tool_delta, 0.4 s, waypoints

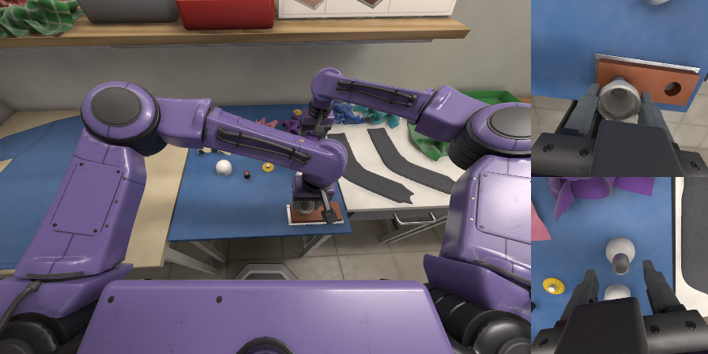R 164 476 461, 0 100 0, 100 0 1, 60. L 118 485 214, 0 100 0, 100 0 0, 52. Base. Head 0 57. Camera 566, 0 84 54, 100 0 0

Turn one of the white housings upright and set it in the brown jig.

R500500500 L500500515500501499496 B500500500 E501500
